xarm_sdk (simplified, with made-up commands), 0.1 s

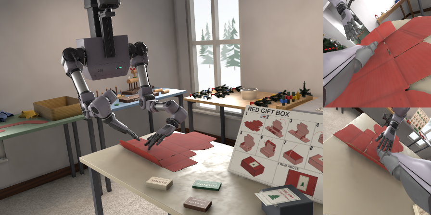R 528 -178 851, 0 -17 -99, -1 99 -17, 29, tips 55 104 74, 30 143 97, 5 153 102, -20 145 97, -44 123 85. L 488 78 748, 6 -26 -96, -17 95 -27, 18, tips 56 -104 74, 30 -140 101, 5 -134 119, -20 -145 98, -45 -123 84. Base. Camera 1922 -696 1366, -85 48 -23, 51 86 -9
right.set_servo_cartesian([528.1, -177.6, 850.6, -170.1, 0.1, -179.7])
right.set_gripper_position(260)
right.move_thumb(55.4, 103.9, 74.1)
right.move_index(30.3, 143.0, 96.7)
right.move_middle(5.0, 153.3, 102.0)
right.move_ring(-20.1, 144.9, 97.5)
right.move_little(-44.4, 122.6, 85.1)
left.set_servo_cartesian([487.9, 77.9, 748.3, -164.6, 0.7, -169.9])
left.set_gripper_position(163)
left.move_thumb(55.9, -103.9, 74.1)
left.move_index(29.9, -140.2, 100.9)
left.move_middle(5.0, -134.4, 118.6)
left.move_ring(-20.1, -144.8, 97.7)
left.move_little(-44.6, -123.4, 84.0)
base.move(0.0, 0.0, 0.0)

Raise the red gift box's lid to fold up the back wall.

right.set_servo_cartesian([532.2, -157.7, 846.6, -170.8, 0.0, -178.2])
right.set_gripper_position(259)
right.move_thumb(55.9, 104.1, 74.3)
right.move_index(30.2, 143.7, 96.5)
right.move_middle(5.0, 153.6, 101.9)
right.move_ring(-20.2, 144.9, 97.5)
right.move_little(-44.2, 122.8, 85.1)
left.set_servo_cartesian([466.9, 121.5, 749.4, -163.9, 0.6, -162.4])
left.set_gripper_position(225)
left.move_index(29.9, -142.5, 96.6)
left.move_middle(5.0, -149.4, 106.6)
left.move_ring(-20.4, -144.7, 97.8)
left.move_little(-44.4, -123.6, 84.0)
base.move(0.0, -0.1, 0.0)
